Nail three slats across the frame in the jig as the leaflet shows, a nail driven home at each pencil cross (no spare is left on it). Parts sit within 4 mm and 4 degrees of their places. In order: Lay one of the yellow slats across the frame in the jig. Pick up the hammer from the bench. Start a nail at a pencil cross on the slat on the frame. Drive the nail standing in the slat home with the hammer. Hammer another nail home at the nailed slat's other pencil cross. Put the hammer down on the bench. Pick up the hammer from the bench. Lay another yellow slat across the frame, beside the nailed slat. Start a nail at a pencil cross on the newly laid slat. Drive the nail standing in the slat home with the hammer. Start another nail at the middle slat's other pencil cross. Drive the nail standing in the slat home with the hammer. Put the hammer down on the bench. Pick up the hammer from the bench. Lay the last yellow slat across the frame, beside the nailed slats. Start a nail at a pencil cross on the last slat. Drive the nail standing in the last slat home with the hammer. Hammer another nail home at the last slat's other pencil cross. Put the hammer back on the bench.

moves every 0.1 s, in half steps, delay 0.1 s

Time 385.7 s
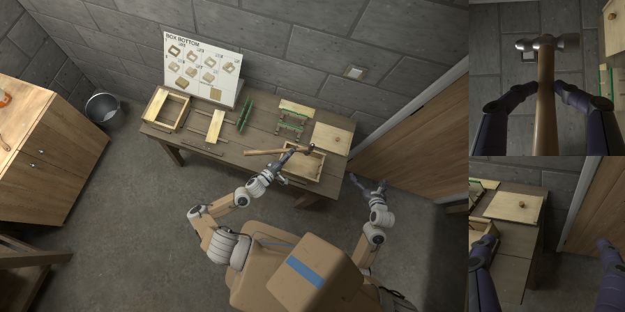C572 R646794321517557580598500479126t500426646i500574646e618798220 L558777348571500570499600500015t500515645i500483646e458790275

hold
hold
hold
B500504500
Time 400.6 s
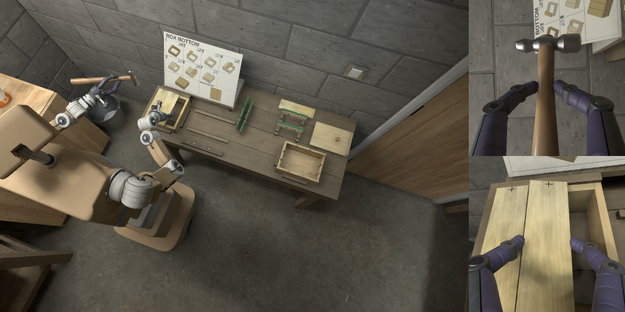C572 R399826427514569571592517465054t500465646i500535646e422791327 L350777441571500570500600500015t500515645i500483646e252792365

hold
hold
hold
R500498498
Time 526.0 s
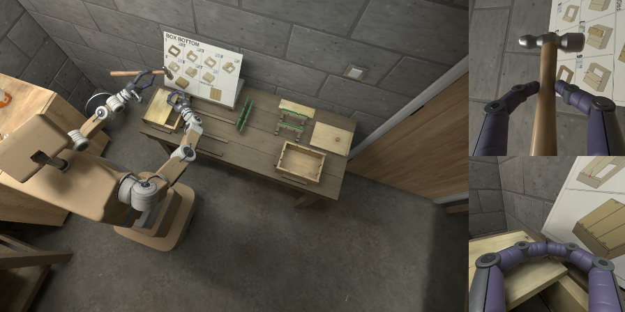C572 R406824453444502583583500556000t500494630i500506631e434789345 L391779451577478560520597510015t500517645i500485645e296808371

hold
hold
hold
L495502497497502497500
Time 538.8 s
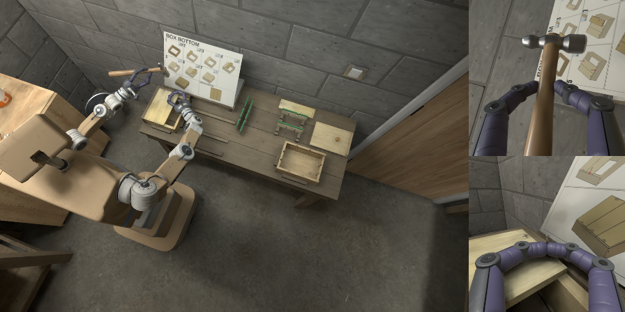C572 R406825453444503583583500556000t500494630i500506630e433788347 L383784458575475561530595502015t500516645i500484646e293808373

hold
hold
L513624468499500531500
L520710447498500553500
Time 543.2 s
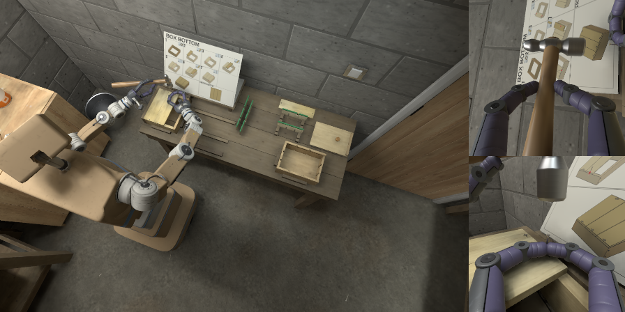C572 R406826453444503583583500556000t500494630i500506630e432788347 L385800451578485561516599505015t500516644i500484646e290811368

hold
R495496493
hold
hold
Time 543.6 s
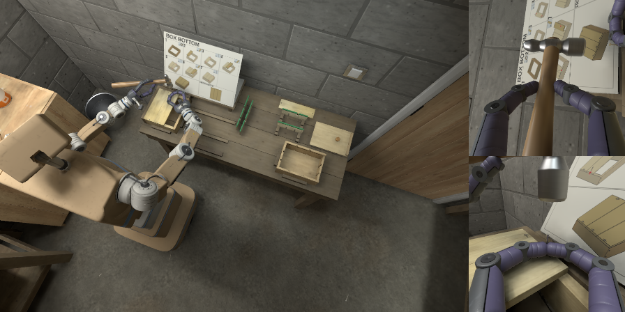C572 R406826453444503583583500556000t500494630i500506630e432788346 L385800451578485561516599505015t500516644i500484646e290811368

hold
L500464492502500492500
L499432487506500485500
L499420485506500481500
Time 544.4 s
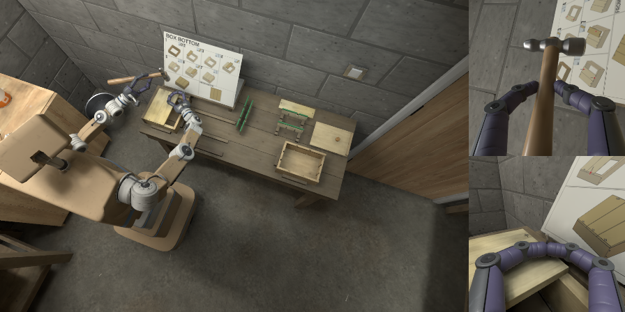C572 R406826453444502583583500556000t500494630i500506630e432788346 L385783449575473560528596509015t500516644i500484646e292811367

hold
hold
hold
hold
L500496498
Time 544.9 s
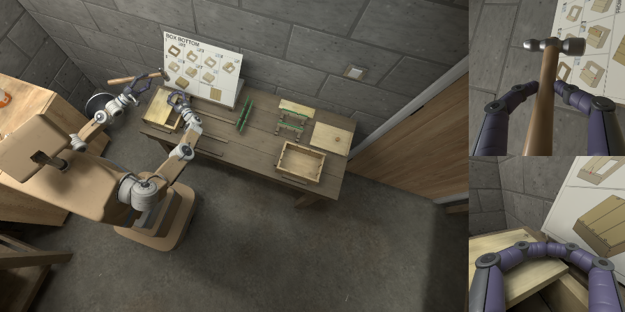C572 R406826453444503583583500556000t500494630i500506630e432788346 L385783449575472560528596509015t500516644i500484646e292811367

hold
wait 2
L504626499493500529500
L508714502490500551500
L496550499497500512500
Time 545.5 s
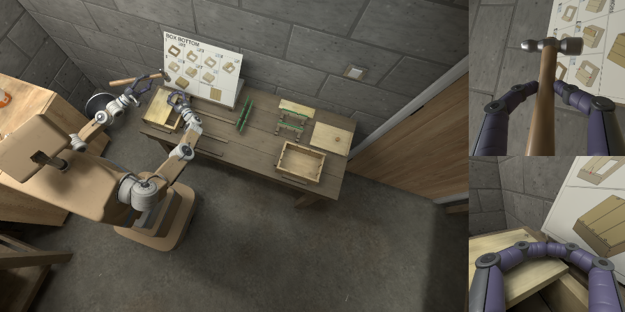C572 R406826453444503583583500556000t500494630i500506630e432788346 L386794449577480560520598507015t500516645i500485646e291811367

R499494496 L491332496507500461500
L491326494509500461500
L495432495
L498490498501500496500
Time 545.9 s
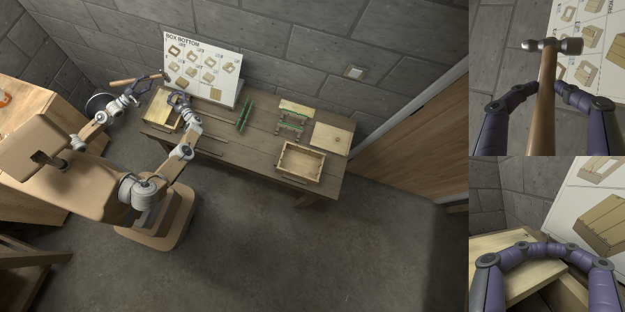C572 R406826453444503583583500556000t500494630i500506630e432788346 L385784448575473560528596509015t500517645i500485645e292811367

hold
hold
hold
R499490496 L534496502497498505500
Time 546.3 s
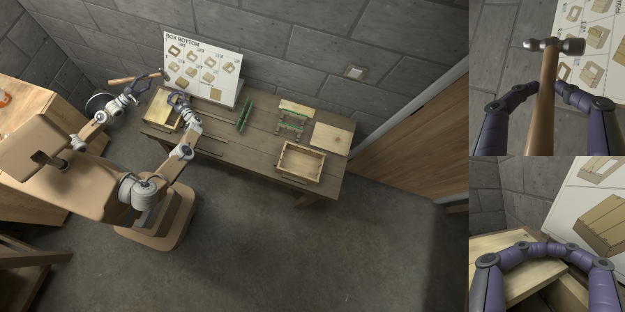C572 R406826453444503583583500556000t500494630i500506630e432788346 L385784448575472560528596509015t500516645i500485646e292811367

R499488496 L564496506493498511500
L551494503496500507500
hold
hold
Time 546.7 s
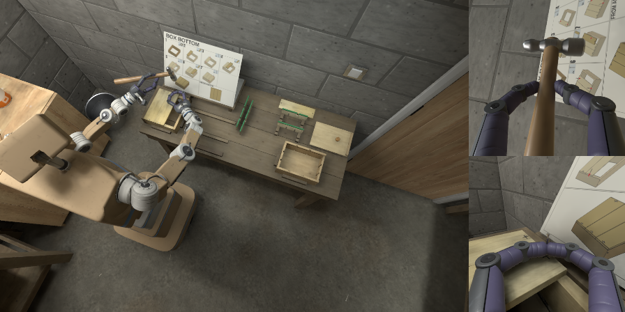C572 R406825453444503583583500556000t500494630i500506630e433789346 L395784450576478561522597507015t500517645i500485646e299808369

hold
hold
hold
L458616496493500531500
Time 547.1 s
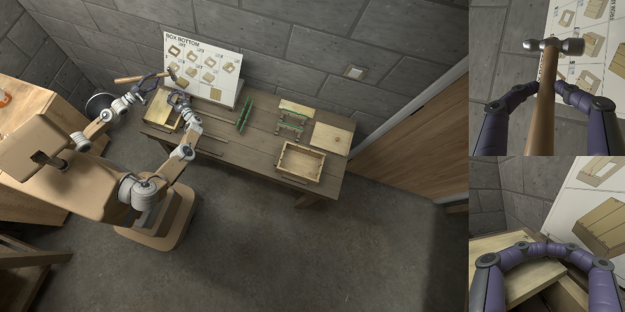C572 R406825453444503583583500556000t500494630i500506630e433789346 L395784450576478561522597506015t500516645i500485646e299808369

L428696494490500553500
R495494495 L476548499497500512500
L549346503507500459500
L557340501509500459500
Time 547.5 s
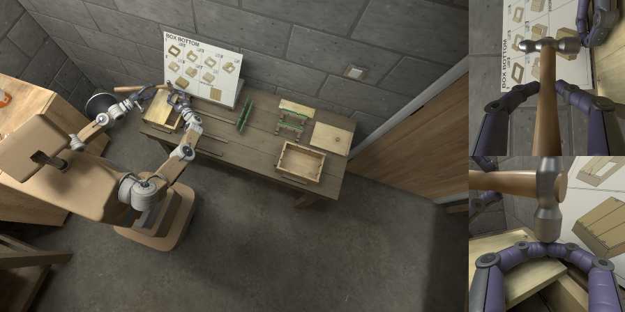C572 R406825453444503583583500556000t500494630i500506630e434789346 L387804449579494561505600503015t500517645i500485645e291811367

L524436495504500484500
L498488498
hold
hold
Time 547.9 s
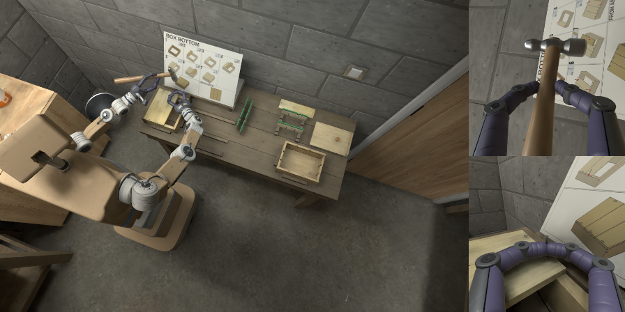C572 R406825453444502583583500556000t500494630i500506630e434789346 L395784450576479561522597506015t500517645i500485646e299808369

hold
R501494496
R501496496
hold
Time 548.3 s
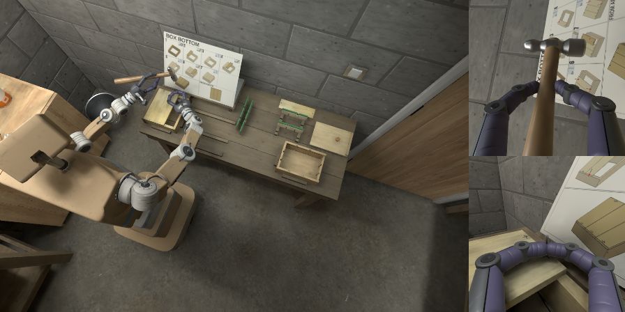C572 R406825453444503583583500556000t500494630i500506630e433788346 L395784450576479561522597506015t500517645i500485646e299808369

R497496495
R497496495
R497496495
hold
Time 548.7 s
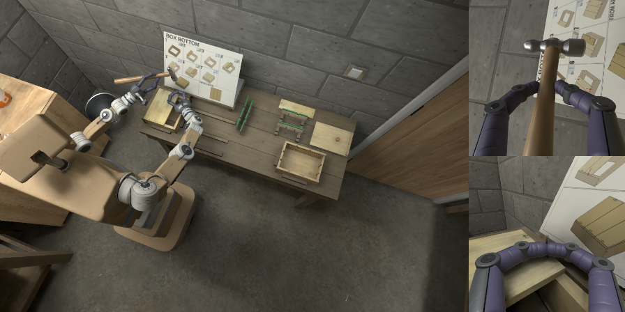C572 R406825453444502583583500556000t500494630i500506630e432788347 L395784450576479561522597506015t500517645i500485646e299808369

hold
L491496496504500499500
L485496493508500502500
L487496493506500501500
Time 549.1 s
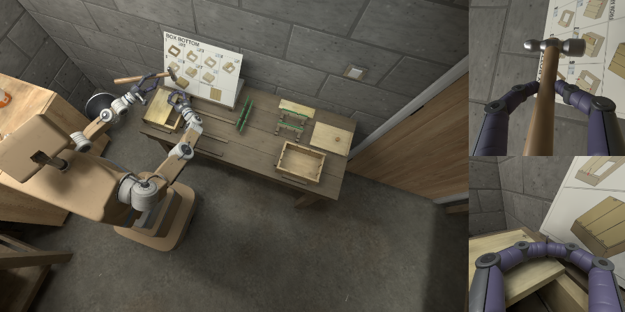C572 R407825454444502583583500556000t500494630i500506630e432788347 L394784449576478561522597507015t500517645i500485646e299809369

hold
hold
hold
hold
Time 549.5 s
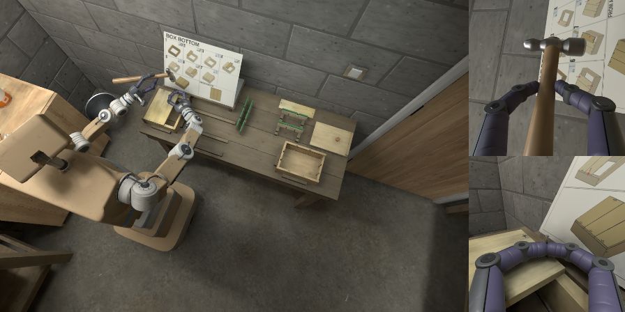C572 R407825454444503583583500556000t500494630i500506630e432788347 L393784449577478560521597510015t500517645i500485646e297809369

hold
L498494500
hold
hold
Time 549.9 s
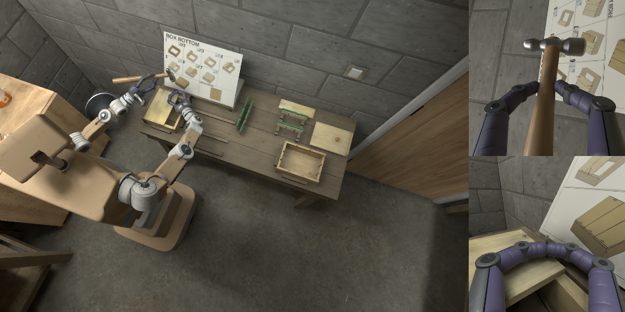C572 R407825454444503583583500556000t500494630i500506630e432788347 L393784449577478560521597510015t500517645i500485646e297809369

hold
L470620497495500532500
L449704497490500553500
L482548498498500510500t500472485i500535479
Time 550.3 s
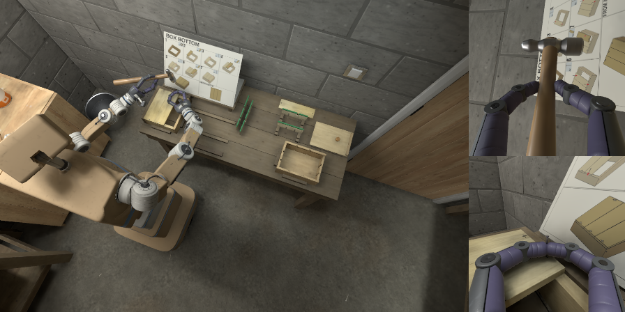C572 R407825453444502583583500556000t500494630i500506630e432788347 L391794449578486560512599508015t500517645i500485645e294810368

L531346501507500461500
L537336498509500461500t500471485i500534481
L515434495504500484500i500537477
L498488498
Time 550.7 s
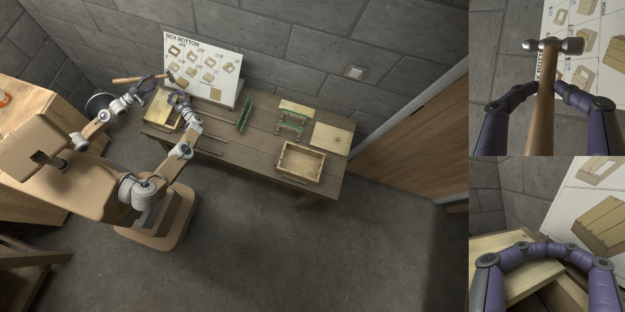C572 R407825454444503583583500556000t500494630i500506630e432788347 L392785449577478560520598510015t500516645i500484646e297809369

hold
hold
hold
hold
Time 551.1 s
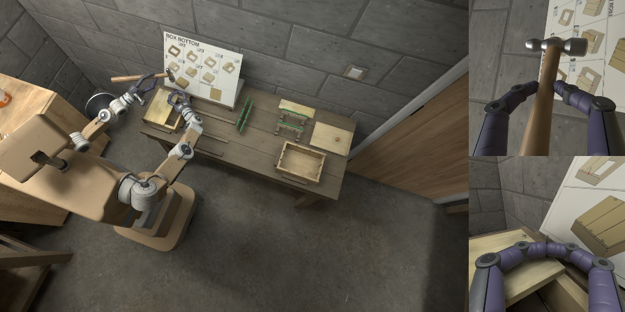C572 R406825454444503583583500556000t500494630i500506630e432788347 L392784449577478560521597510015t500516644i500484646e297809369

hold
L500494498505500495500
L502494498510500492500
L501494496508500494500
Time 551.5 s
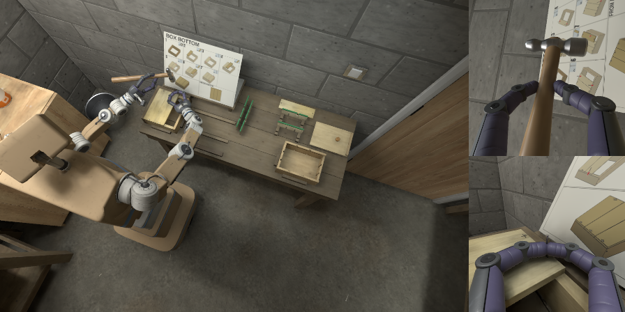C572 R407825454444503583583500556000t500494630i500506630e432788347 L393784449577476560522597511015t500516644i500484646e297809369

hold
R497496493
hold
hold
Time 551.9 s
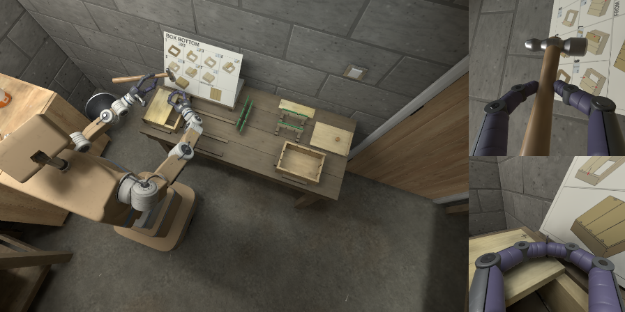C572 R407825454444502583583500556000t500494630i500506630e432788347 L393784449576472559524596514015t500516644i500484646e298809369

L468630497495500532500
L448720496489500555500
L480558497497500514500e476504505
L534334502507500459500t500475487i500539476
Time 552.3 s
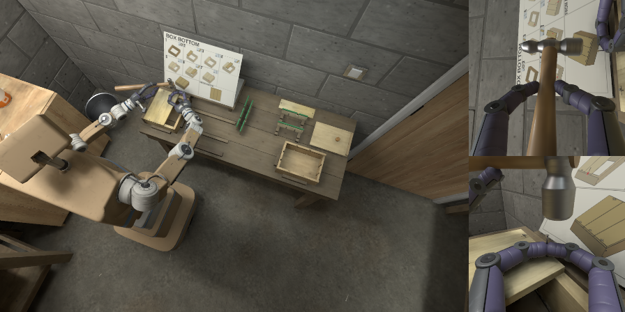C572 R407825453444503583583500556000t500494630i500506630e432788347 L387808448580490560504599511015t500515645i500483646e290811367

L543324500509500459500t500472485i500535479
L515426495504500482500t500474487i500538476
L497490497i500537478
hold
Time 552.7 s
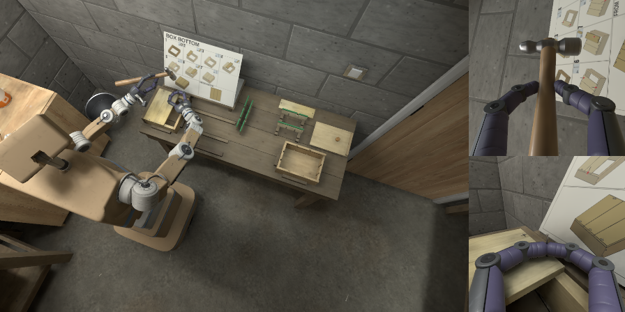C572 R407825453444502583583500556000t500494630i500506630e432788347 L393784449576472559524596515015t500516645i500484646e297809370

R497494495
hold
hold
R497492495 L498492500500500502500
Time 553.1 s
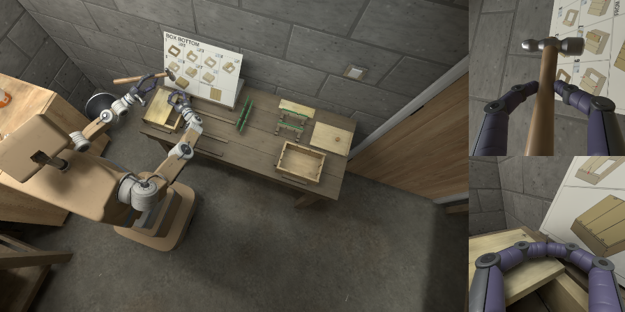C572 R407825454444503583583500556000t500494630i500506630e432788347 L393784449576472559524596515015t500516645i500484646e297809370

R497488493 L496488499497500503500
R497486493 L496488499497498503500
R499488494 L496490499497498503500
hold
